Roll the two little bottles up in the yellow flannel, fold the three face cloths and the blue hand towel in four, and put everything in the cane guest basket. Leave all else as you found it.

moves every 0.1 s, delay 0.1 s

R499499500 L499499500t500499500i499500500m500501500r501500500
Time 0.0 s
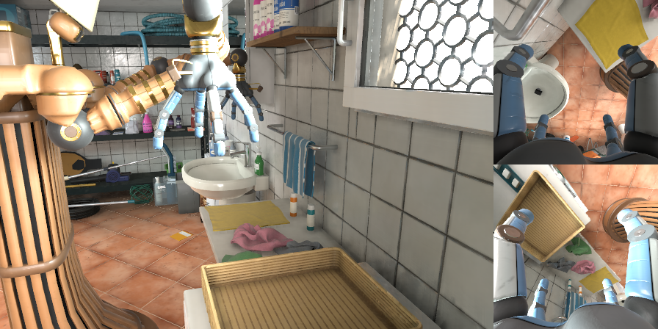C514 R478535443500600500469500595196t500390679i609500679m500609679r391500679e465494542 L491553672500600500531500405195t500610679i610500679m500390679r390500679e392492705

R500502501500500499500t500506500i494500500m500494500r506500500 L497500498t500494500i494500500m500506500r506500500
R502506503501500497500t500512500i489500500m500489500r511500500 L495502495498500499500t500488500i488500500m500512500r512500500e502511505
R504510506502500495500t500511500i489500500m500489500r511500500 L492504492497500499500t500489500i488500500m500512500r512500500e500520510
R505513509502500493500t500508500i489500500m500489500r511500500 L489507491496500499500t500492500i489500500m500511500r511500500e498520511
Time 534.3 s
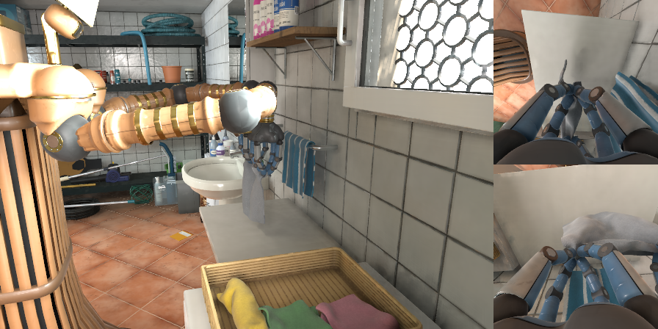C514 R517587566500600500558500582007t500489679i518500677m502515677r487504679e494522464 L505587610500600500544500590005t500505679i511497679m498480677r481501678e420524671

L498498498
hold
L499499499
hold
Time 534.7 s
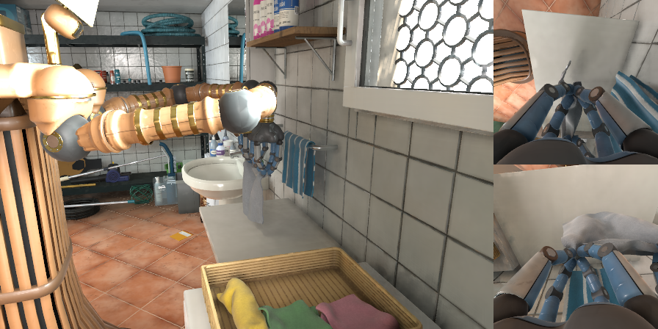C514 R517587566500600500558500582007t500489679i518500677m502515677r487504679e494522464 L505587610500600500544500590005t500505679i511497679m498480677r481501678e420524671

hold
hold
hold
hold
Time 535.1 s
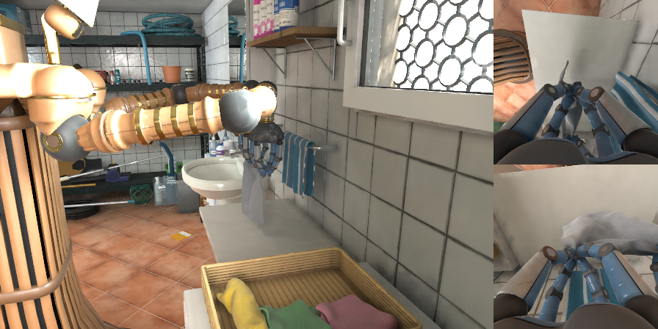C514 R517587566500600500558500582007t500489679i518500677m502515677r487504679e494522464 L505587610500600500544500590005t500505679i511497679m498480677r481501678e420524671

hold
hold
hold
hold
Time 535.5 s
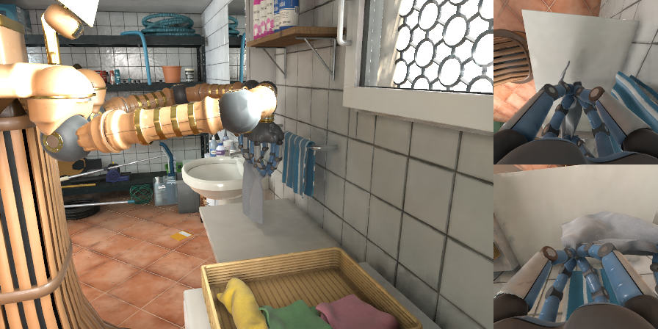C514 R517587566500600500558500582007t500489679i518500677m502515677r487504679e494522464 L505587610500600500544500590005t500505679i511497679m498480677r481501678e420524671

hold
hold
hold
hold
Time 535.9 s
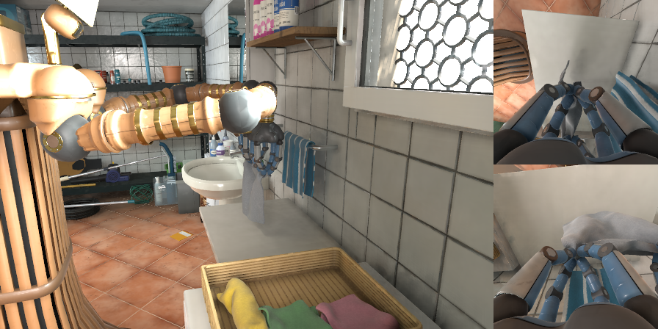C514 R517587566500600500558500582007t500489679i518500677m502515677r487504679e494522464 L505587610500600500544500590005t500505679i511497679m498480677r481501678e420524671

hold
hold
hold
hold
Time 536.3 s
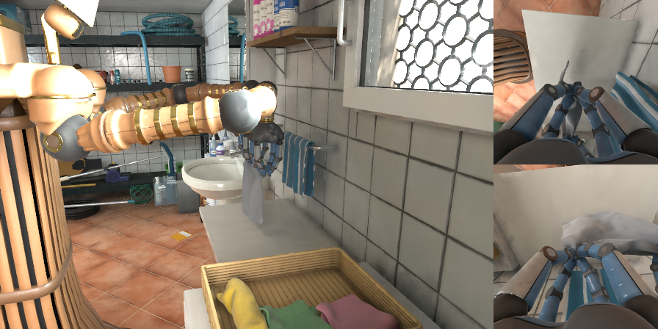C514 R517587566500600500558500582007t500489679i518500677m502515677r487504679e494522464 L505587610500600500544500590005t500505679i511497679m498480677r481501678e420524671

hold
hold
hold
hold
R501504499 L501504500
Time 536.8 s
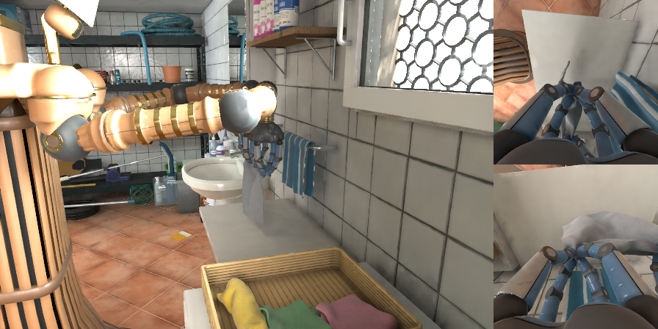C514 R517587566500600500558500582007t500489679i518500677m502515677r487504679e494522464 L505587610500600500544500590005t500505679i511497679m498480677r481501678e420524671

R503509499 L503509501
R505514499e501507503 L503514502e504508498
R503517499 L502517503e504509498
R497519498 L497519501e502512500
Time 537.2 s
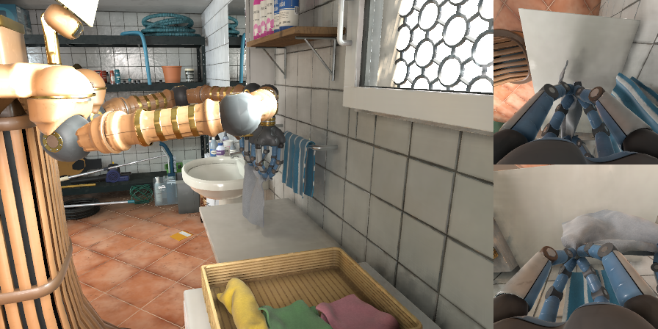C514 R519592565500600500558500582007t500489679i518500677m502515677r487504679e494524464 L507592611500600500544500590005t500505679i511497679m498480677r481501678e421527670

R491520496 L491520498e497513504
R485519495 L484519496e496512505
R480518493 L479518494e493511507
R478517493 L478516494e494511506
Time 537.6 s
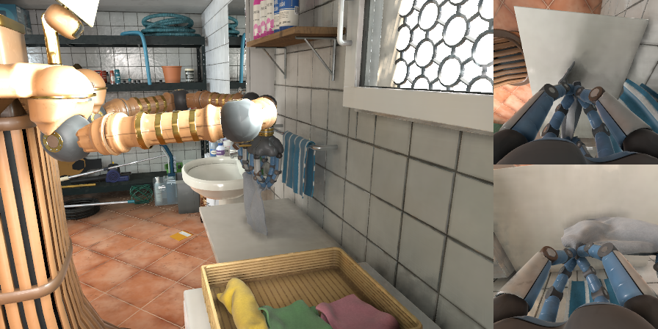C514 R515601564500600500557500582007t500489679i518500677m502515677r487504679e494528461 L502601610500600500544500590005t500505679i511497679m498480677r481501678e418531673

R479516494 L479516494e492511507
R480514494 L479515494e493509506
R479515493 L478514494e493510506
R478513493500500500500 L478512493e494509505
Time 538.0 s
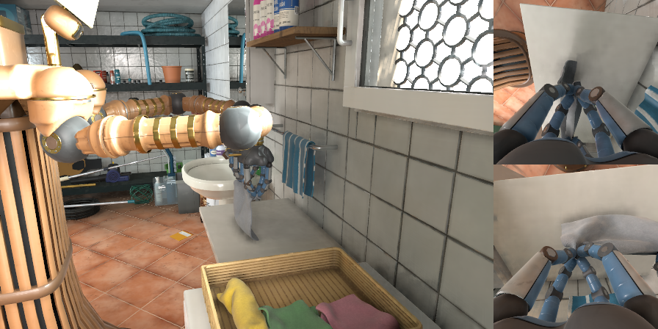C514 R506609561500600500558500582007t500489679i518500677m502515677r487504679e494532457 L493608608500600500544499590005t500505679i511497679m498480677r481501678e414534677

R477513493 L478513493e494510505
R477512494 L477512494e493509506
R477512494 L477512494e493507505
R477511493 L477511494e494507505
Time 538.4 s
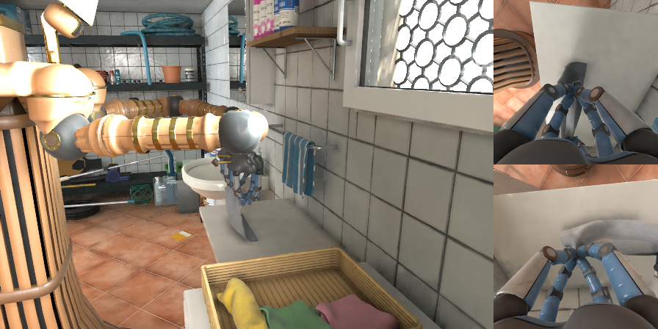C514 R497614559500600500558500582007t500489679i518500677m502515677r487504679e494533455 L484614605500600500544499590005t500505679i511497679m498480677r481501678e411537679

R477510493 L477510493
R476509493 L476509493
R476509493 L476509493
R479508494 L479508494
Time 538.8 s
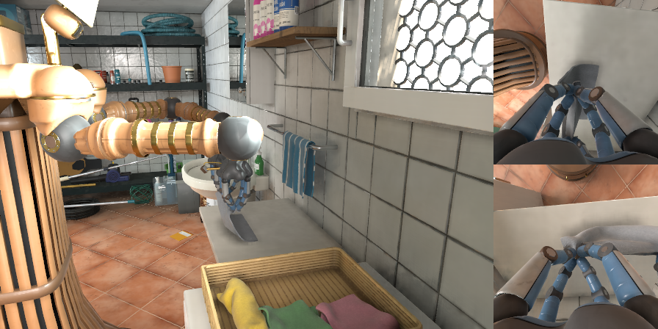C514 R486619556500600500557500582007t500489679i518500677m502515677r487504679e494537453 L473619603500600500544499590005t500505679i511497679m498480677r481501678e406541682

R482507494 L482506495
R487504496e501502500 L487504496e498502501
R491502497e501498501 L491502497e499499501
Re501500501 L495501498
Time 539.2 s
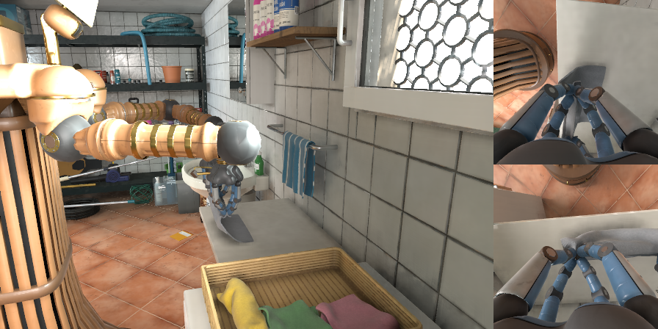C514 R479622554500600500557500582007t500489679i518500677m502515677r487504679e493538452 L466622601500600500544500590005t500505679i511497679m498480677r481501678e404541683

hold
R499499499
hold
hold
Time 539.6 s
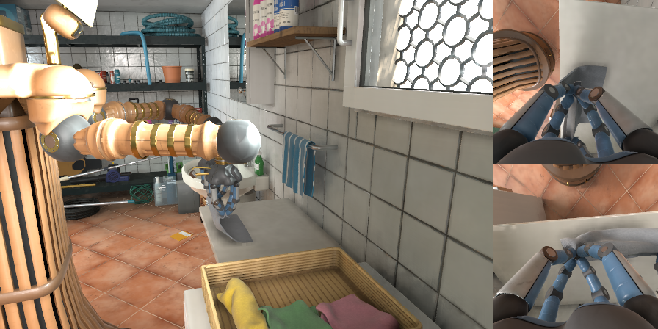C514 R478622554500600500557500582007t500489679i518500677m502515677r487504679e493538452 L466622600500600500544500590005t500505679i511497679m498480677r481501678e404541683

hold
R502502498 L501501498
R505504497 L504504497
R507508496 L506507496
R509511497 L507510497
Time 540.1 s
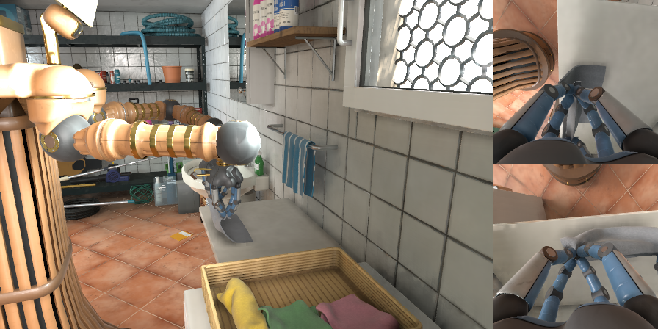C514 R480624553500600500557500582007t500489679i518500677m502515677r487504679e493539451 L467624600500600500544500590005t500505679i511497679m498480677r481501678e405542683

R510514499 L508514498
R510515500 L509516499
R509517500 L509517500
R508517500e500509502 L508517501
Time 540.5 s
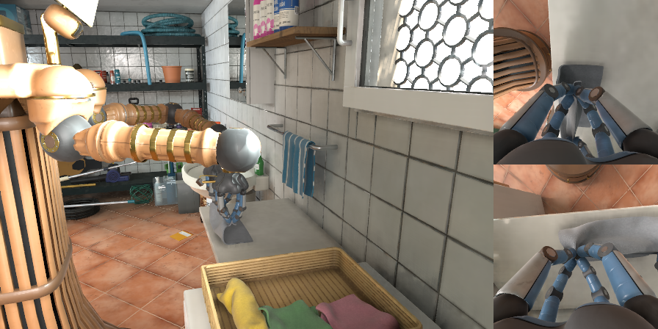C514 R485632553499600500557500582007t500489679i518500677m502515677r487504679e493544451 L472631599500600500544500590005t500505679i511497679m498480677r481501678e408547680

R507517501e500509503 L506518501
R506517502e500511503 L506517501500499499500
R504516501e500510504 L505516501
R503514500 L503514501
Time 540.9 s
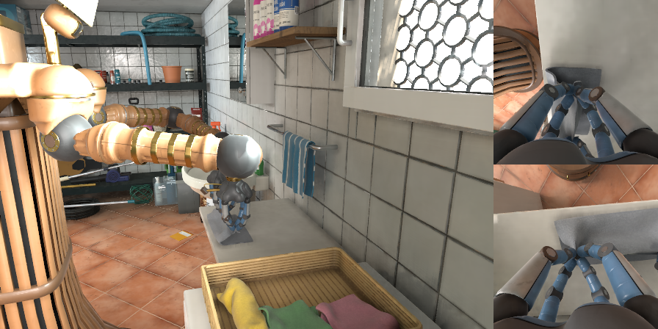C514 R488640554500600500557500582007t500489679i518500677m502515677r487504679e493548452 L475639600500600500543500590005t500505679i511497679m498480677r481501678e409552679

R502510500 L501509500
R501506500 L501506500
R500502500
hold
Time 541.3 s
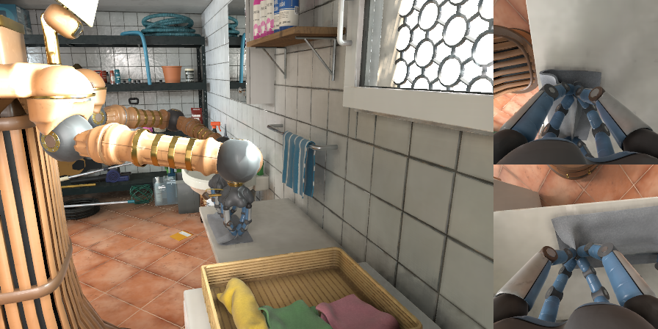C514 R489643554500600500557500582007t500489679i518500677m502515677r487504679e493550452 L476643600500600500543500590005t500505679i511497679m498480677r481501678e410554679

hold
hold
R501496500 L500496500
R503494500t500505495i492500494m498493495r511496492 L502494500t500496496i488503492m502508495r510499494
R503493500500499500500t500490499i505500499m498507500r494496498 L503493500t500514501i507503497m502496499r497499498
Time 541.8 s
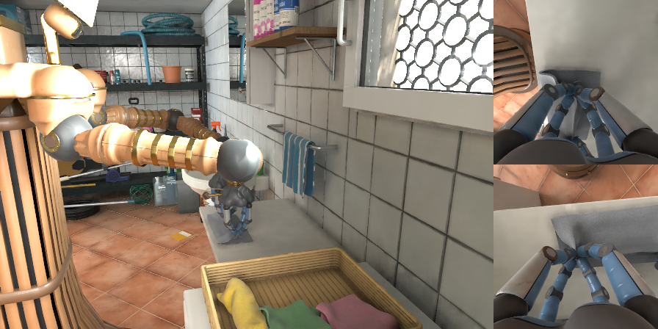C514 R489642554500600500557500582007t500488679i518500677m502515677r487504679e493550452 L476642600500600500543500590005t500505679i511497679m498480677r481501678e409554679

R502493500t500479501i515501502m498518502r481497500 L503493501t500525501i522503500m502487501r486499501
R502495500t500478501i517501503m498521503r479497501 L503495501t500528501i523502500m501485502r484499502
R502498501m499515502 L503497501e503498498
Rt500495500m500506501 Li508500501e503498498
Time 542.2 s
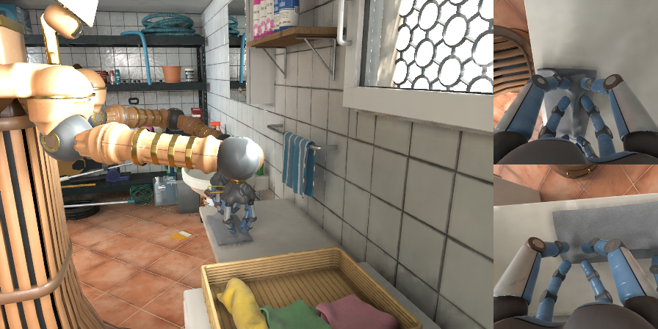C514 R491640555500600500557500582049t500466679i533500679m500533679r467500679e493548453 L478640601500600500543500590047t500533679i533500678m500467678r467500679e410552679

R500500500i502500500r498500500 Lt500502499
hold
R499499499t500501500
Lt500500501i499500500
Lm500501500
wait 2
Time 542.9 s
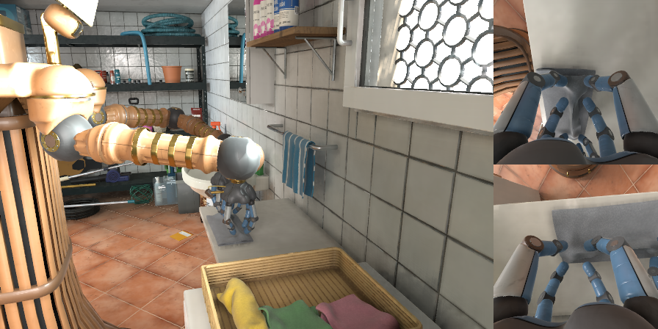C514 R491640555500600500557500582050t500465679i535500679m500535679r465500679e493548453 L478640601500600500543500590050t500535679i535500679m500465679r465500679e410552679

R499496499 L499496499
R499492499 L499492499
R499488500 L499488499
R499485500 L499486500
R499484499500497500500e501489502 L499485500
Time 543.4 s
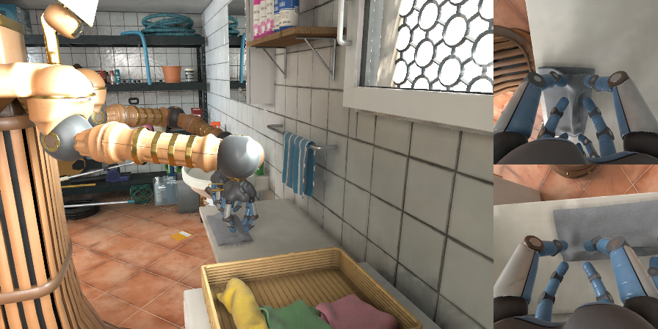C514 R491636555500600500557500582050t500465679i535500679m500535679r465500679e493546452 L478636601500600500543500590050t500535679i535500679m500466679r465500679e410549679

R499484499500493500500 L500485499
R497485499500490500500 L500486499e503490499
R496486498500488500500 L499488500
R495488498500489500500 L499490499
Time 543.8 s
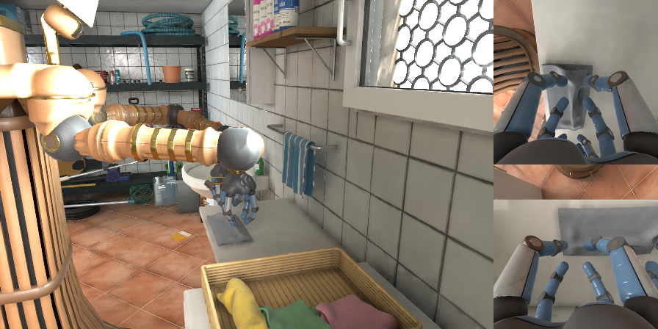C514 R490630555500600500547500588050t500465679i535500679m500535679r465500679e493541452 L478630601501600500543500590050t500535679i535500679m500466679r465500679e410545679

R495491499500491500500 L499493499
R496495499500493500500 L499495500
R497497499500495500500 L499497500
R498498499
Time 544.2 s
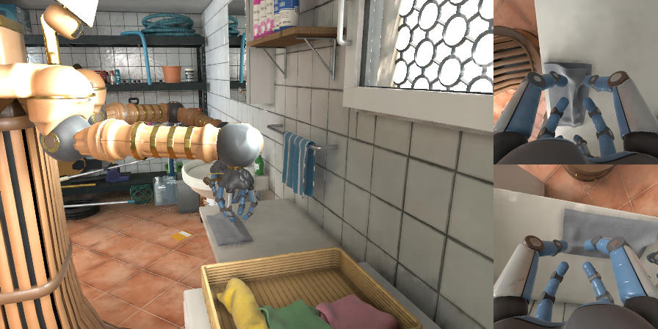C514 R489627554500600500535500594050t500465679i535500679m500535679r465500679e493540451 L478627601500600500543500590050t500535679i535500679m500466679r465500679e410544679

hold
hold
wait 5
R498499497499499499500t500494500i505500500m500505500r495500500 L499500499500497500500t500498499i498500499m500501499r502500499
R497499495499497498500i506500500m500506500r494500500 L499500498500494500500t500494497i492500497m500507497r508500497
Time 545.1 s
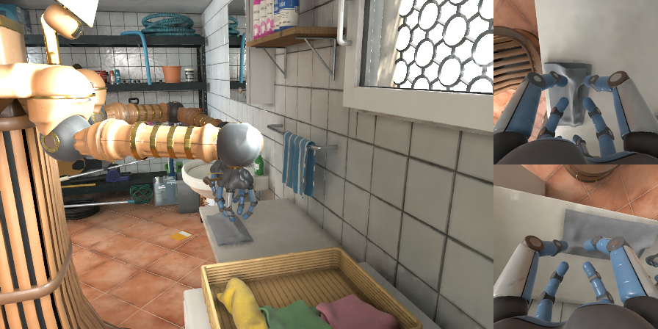C514 R489626554500600500534500594051t500465679i535500679m500535679r465500679e493540451 L478627601500600500543500590050t500535679i535500679m500466679r465500679e410545679

R495499493499495496500 L499499497500491500500t500498499i498500499m500501499r502500499
R494500491498494495500 L498499496500488500500t500496499i494500498m500506498r506500498
R492500489497493494500 L498500494500485500500t500493497i489500495m500511496r511500495
R492500489497492494500e500491503 L498501493500484500500t500490496i486500494m500514494r514500494
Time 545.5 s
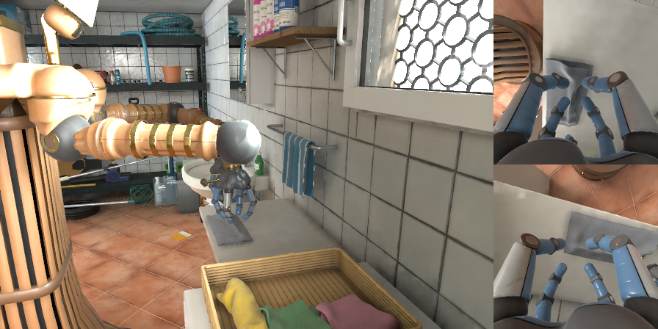C514 R487626551506600498526501597062t500460679i541500679m500541679r460500679e493537450 L478627600500600500528500596040t500530677i529500677m500471676r471500677e411546679

R491501490497491494500e500489503 L497501493500484500500t500504502i506500503m500495503r495500503
R490501491497491494500 L497501492500484500500e505503496
R490501491497492494500 L497501491500483500500e506502495
R490501492497492494500 L497501491500483500500e506502495
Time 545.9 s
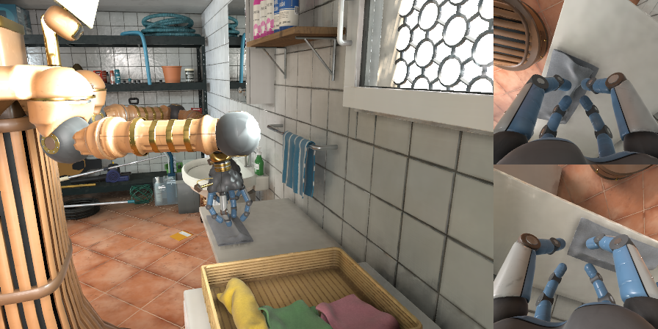C514 R484627547516599495513503599062t500460679i541500679m500541679r459500679e493532452 L477628597500600500502500600041t500531678i530500678m500470678r470500678e413547677

R488503492497492494500 L497503491500484500500
R488502494497491494500 L497502491500484500500
R488502495497491494500 L497502490500484500500
R488502495497491493500 L497502489500484500500
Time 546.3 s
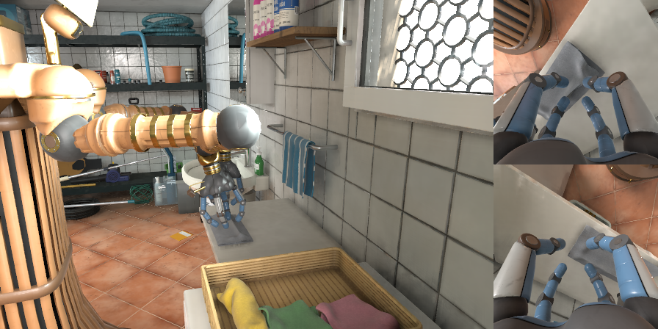C514 R480628544526596493500507600062t500460679i541500679m500541679r459500679e494530455 L476629593500600500477500597044t500532679i532500679m500468679r468500679e415549676

R487503496496490493500 L496503487500483500500
R486504497496490492500 L495504485500483500500
R485506497496489492500 L495505483500484500500
R485507498496489492500 L495506481500484500500e510506491
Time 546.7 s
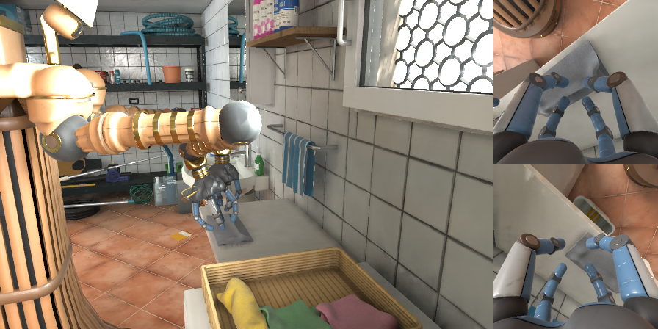C514 R475629542537593493488512599062t500460679i541500679m500541679r459500679e494528460 L475631588500600500455500589044t500532679i532500679m500468679r468500679e417552674

R485507498496489492500 L495507482500484500500
R484508499496489492500 L495507483500484500500
R484509499496489492500 L495507485500483500500
R484509500496489492500 L497507489500484499500
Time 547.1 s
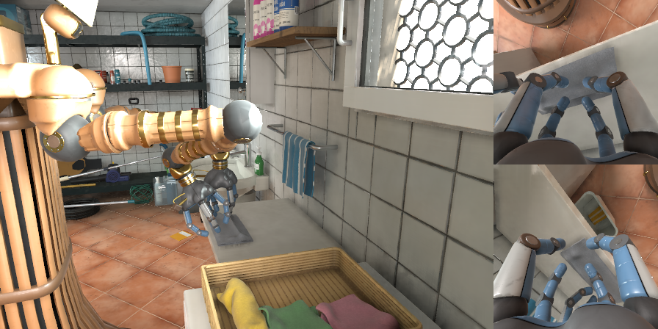C514 R468633542550586496471521593062t500460679i541500679m500541679r459500679e495530475 L473634579500600500432500573044t500532679i532500679m500468679r468500679e422557669

R484508500496489491500 L498507493500487499500
R484509500496488491500 L498507497500489500500
R484510502496487491500e494509540 L499507499500492500500
R483510504496487491500 L499507499500494500500
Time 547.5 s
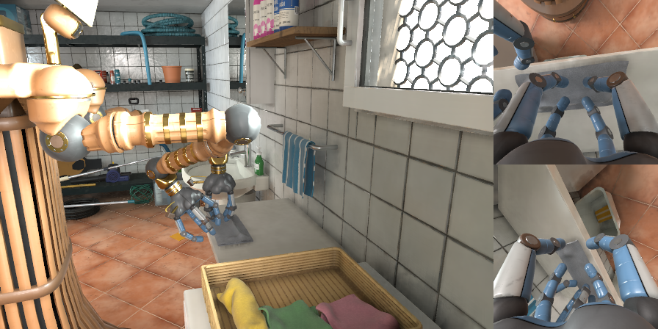C514 R462637542561579501458531585062t500460679i541500679m500541679r459500679e494534491 L472638577500600500419500558044t500532679i532500679m500468679r468500679e422561667

R483511505495488491500 L499507500500495500500
R483511506495488490500 L499506500500495500500
R484510506496489491500 L499506499500496500500
R486509505497491493500 L499505499500497500500
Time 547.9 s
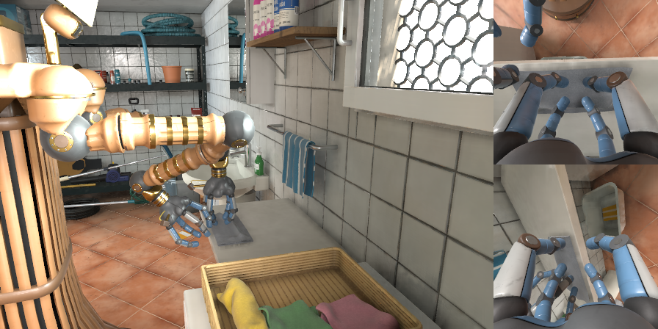C514 R456641545570571508449542575062t500460679i541500679m500541679r459500679e490540506 L472641577500600500415499552044t500532679i532500679m500468679r468500679e421563667

R490507504498493495500 L499503499500497499500e500500500
R494504502498495497500 L500502499
R497502500
hold
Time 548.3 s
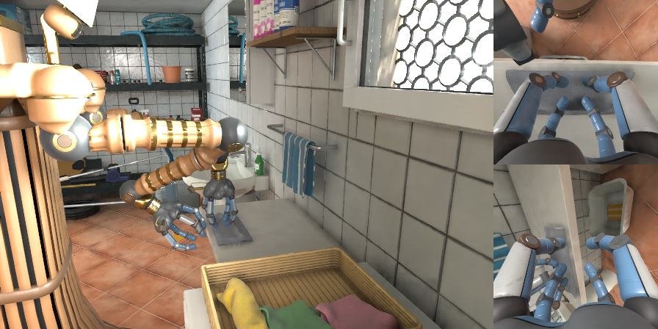C514 R452644547574565514444549567062t500460679i541500679m500541679r459500679e486545517 L472643577500600500413500549044t500532679i532500679m500468679r468500679e421563667

hold
R499499499 L499499499
hold
L499500499
L499501499
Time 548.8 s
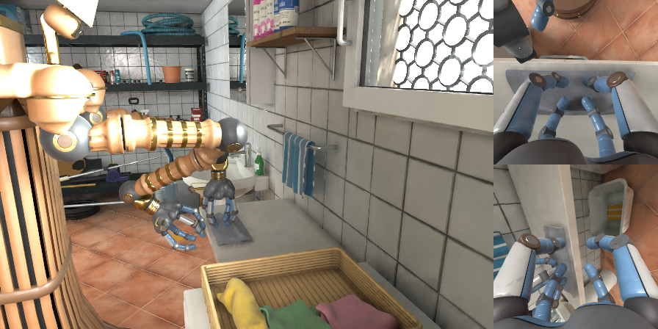C514 R452645547574565514444549567062t500460679i541500679m500541679r459500679e486545517 L472643577500600500413500549044t500532679i532500679m500468679r468500679e421563667

L499503499
L499504499
L500504499
L500504499
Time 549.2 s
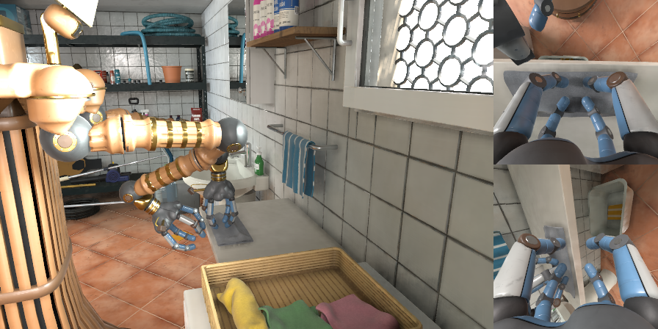C514 R452645547574565514444549567062t500460679i541500679m500541679r459500679e486545517 L472644577500600500413500549044t500532679i532500679m500468679r468500679e421564667

L499504499
L499504499
L499503499
L499502499
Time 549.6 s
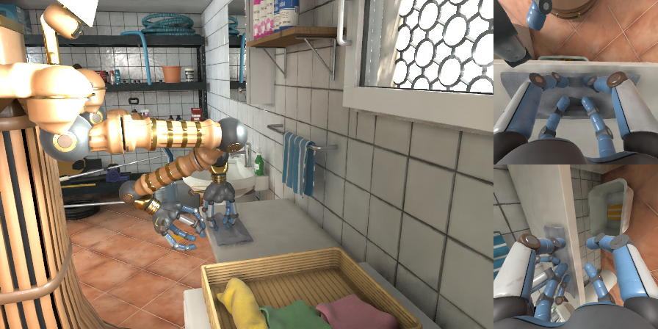C514 R452645547574565514444549567062t500460679i541500679m500541679r459500679e486545517 L472646577500600500413500549044t500532678i532500678m500468678r468500679e421566667

hold
Lm500499501r499500501
hold
Lt500500501
hold
Li501501501m500498500r498500500
R499500499500500499500
R499500500500499499500 L503501501500502500500
R498501502500499499500 L506501502500505500500t500501500i502500501m500498501
R496502503500498498500 L511501504500508500500
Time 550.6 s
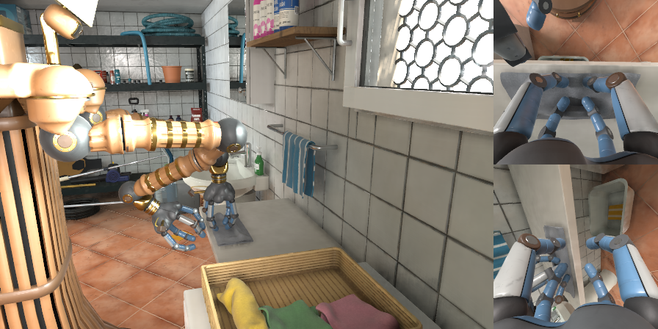C514 R452645547575565514444550567062t500460679i541500679m500541679r459500679e485546518 L473646577500600500413500550044t500532679i532500679m500468678r468500678e421565667

R495503504499497498500 L514501506500510500500
R496503505499497498500 L516501507500512500500r498500501
R496503506499496497500 L517501507500514500500
R496503507499496497500e493500514 L517501507500514500500e506493496
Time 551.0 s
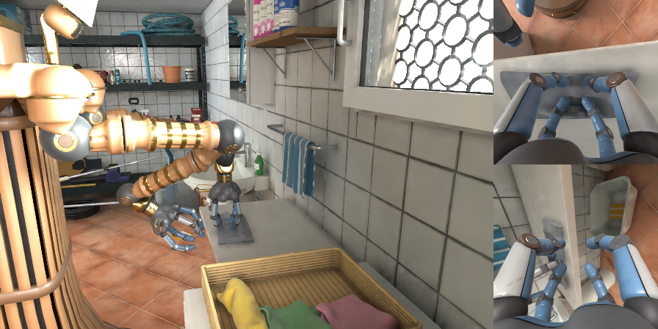C514 R450646550576563517443552563062t500460679i541500679m500541679r459500679e483548523 L479646580500600500423500564044t500532679i532500679m500468678r468500678e423563666

R496503507499496497500 L516501507501514499500e506493496
R496502507499496497500 L515501506501515499500i501500500e505494497
R496502507499497498500 L513501506500515500500t500501500e504496497
R497502508499498499500 L512501505500514500500m499497502r497499502e504496497
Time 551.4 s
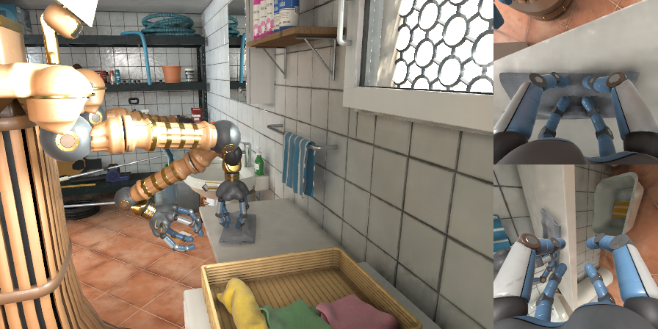C514 R449647553578559520442556559062t500460679i541500679m500541679r459500679e479549529 L486646583500600500440500580044t500532679i532500679m500468678r468500678e425560665

R497502509499499499500 L512501505500514499500
R497501510 L512501505500514499500
R497501512 L511501505500514499500
R498502513 L511501505501514500500t500502501r497500501
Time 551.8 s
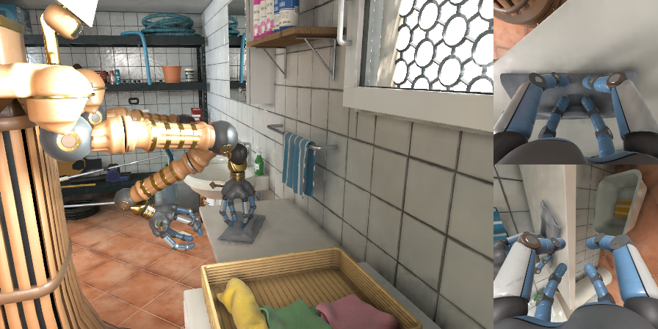C514 R448648558578559521442558557062t500460679i541500679m500541679r459500679e477550532 L491646585500600499458500591044t500532678i532500679m500468679r468500679e426558664

R499501513 L510501505501514500500
R500501513 L509502504500514500500
R500501512 L509501503500514499500e504495497
R501501511 L508501503501515499500e505495496
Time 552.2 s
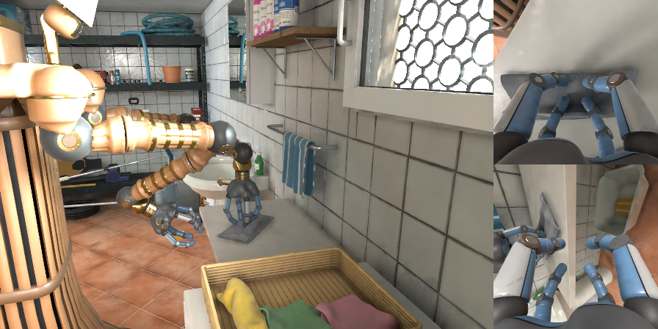C514 R448649564578559520442558557062t500460679i541500679m500541679r459500679e476550534 L496646587500600499478500598045t500532679i532500679m500468679r468500679e427556663

R501500509 L507502503501515500500r497500501e504499496
R502500507 L507501503500514500500m499498500e503499497
R504500505 L506501503500514500500i501501501
R505501503 L505501503501514500500
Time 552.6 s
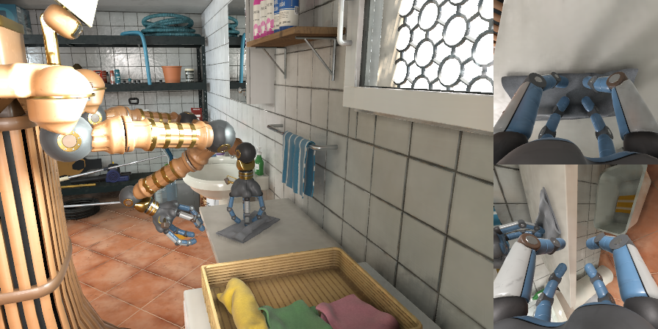C514 R449650568578559520442558557062t500460679i541500679m500541679r459500679e476549535 L499646589500600500500500600045t500532679i532500679m500468679r468500679e428555662

R505501501 L504501502501514499500
R506500501e503493497 L504501501500514499500i502501501
R507499501e503491497 L504501501500514500500t500501501r497500501
R508500502 L503501501500515500500
